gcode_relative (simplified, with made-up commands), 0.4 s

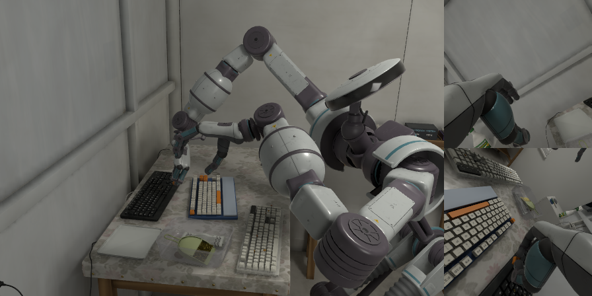R 662 -504 89, 33 -13 -93, 9 99 -11, 1, tips 24 41 134, 27 70 136, 9 56 79. L 677 -2 384, 49 -19 -85, -80 30 -52, 77, tips 21 -9 153, 30 -107 154, 6 -107 154. Base. Camera 925 1209 873, -25 -91 -34, -97 26 1

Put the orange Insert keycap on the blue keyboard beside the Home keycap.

T1 G91 G1 X-50.5 Y-42.0 Z-2.7 A-3.1 B8.8 C24.7 S0.0
T2 G91 G1 X0.0 Y0.0 Z0.0 A0.0 B0.0 C0.0 S77.8
